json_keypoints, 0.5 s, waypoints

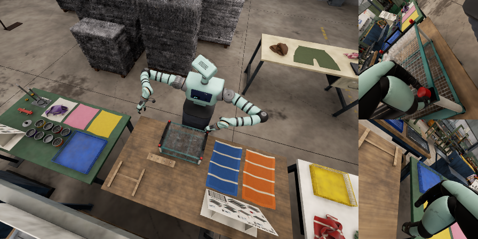R 408 -441 1088, 1 0 -100, 85 -53 0, 21, tips 13 16 105, 13 63 105, 5 37 62. L 350 148 979, 0 0 -100, -33 95 0, 5, tips 13 -28 104, 13 -53 105, 5 -38 53. Base. Camera 1002 70 2125, -51 -15 -85, -32 95 2
{"right": {"points": [407.5, -441.0, 1208.2, 391.0, -430.1, 1088.1, 425.6, -451.6, 1088.3], "thumb": [12.6, 16.2, 104.6], "index": [13.2, 62.5, 105.3], "middle": [5.2, 36.5, 62.3]}, "left": {"points": [349.9, 148.0, 1099.0, 346.0, 159.6, 979.0, 354.0, 136.2, 979.1], "thumb": [12.7, -27.8, 103.7], "index": [12.9, -52.6, 104.5], "middle": [5.5, -37.8, 52.5]}, "base": [0.0, 0.0, 0.000]}

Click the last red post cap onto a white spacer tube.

{"right": {"points": [407.4, -441.0, 1208.2, 390.7, -429.9, 1088.1, 425.8, -451.7, 1088.3], "thumb": [12.8, 16.4, 104.5], "index": [13.2, 62.4, 105.4], "middle": [5.2, 36.6, 62.4]}, "left": {"points": [350.2, 148.2, 1097.7, 347.1, 157.7, 977.7, 353.6, 138.7, 977.7], "thumb": [13.7, -34.8, 101.7], "index": [13.9, -46.6, 102.5], "middle": [5.5, -37.3, 53.2]}}
